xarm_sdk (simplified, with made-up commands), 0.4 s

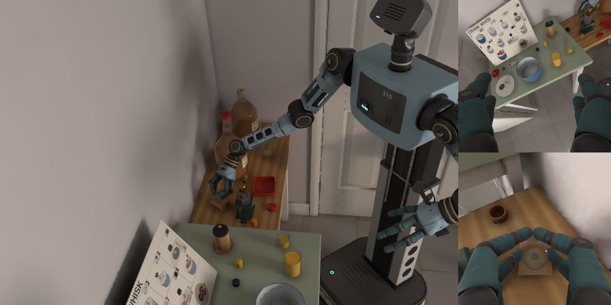R 568 -402 83, 69 25 -67, 34 -94 0, 0, tips 19 -10 126, 19 6 125, -19 22 130, -19 -22 130. L 402 354 505, 58 -53 -62, -81 -47 -35, 112, tips 19 66 131, 19 -66 131, -19 -66 131, -19 66 131. Base. Camera 1002 797 1364, -31 -71 -64, -87 47 -11
right.set_servo_cartesian([567.6, -402.1, 83.3, 179.7, -47.6, 20.2])
right.set_gripper_position(0)
right.move_thumb(18.6, -10.2, 126.2)
right.move_index(18.6, 5.5, 124.6)
right.move_middle(-18.6, 22.3, 130.4)
right.move_ring(-18.6, -22.3, 130.3)
left.set_servo_cartesian([401.7, 354.4, 504.9, -150.4, -44.2, -81.6])
left.set_gripper_position(850)
left.move_thumb(18.6, 66.1, 131.0)
left.move_index(18.6, -66.2, 131.0)
left.move_middle(-18.6, -66.2, 131.0)
left.move_ring(-18.6, 66.2, 131.0)
base.move(0.0, 0.0, 0.0)

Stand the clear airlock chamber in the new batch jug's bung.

right.set_servo_cartesian([567.7, -402.3, 87.7, 179.6, -47.6, 20.2])
right.set_gripper_position(192)
right.move_thumb(18.6, -20.9, 131.1)
right.move_index(18.6, 21.0, 130.7)
right.move_middle(-18.6, 19.8, 131.3)
right.move_ring(-18.6, -19.8, 131.2)
left.set_servo_cartesian([401.8, 354.4, 504.8, -150.3, -44.2, -81.7])
base.move(0.0, 0.1, 0.0)
